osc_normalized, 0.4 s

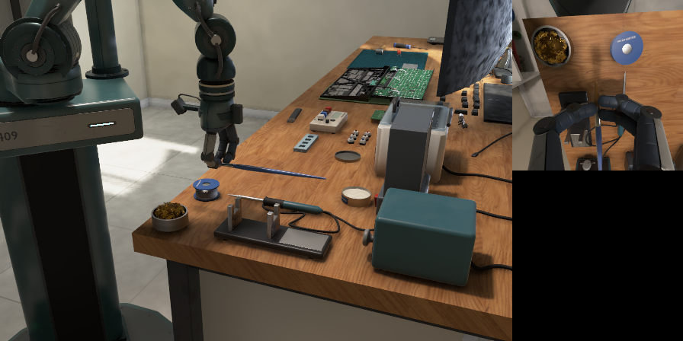R 262 294 94, -1 0 -100, -71 71 1, 1, tips 0 -8 107, 10 7 109, -10 7 108. Camera 1046 40 446, -85 35 -40, 39 92 -1

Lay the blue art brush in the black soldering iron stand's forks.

[0.249, -0.211, -0.087, -0.004, -0.002, 0.015, 0.99, 0.000, 0.006, 0.000, 0.000, -0.008, -0.004, 0.000, 0.000, 0.000]
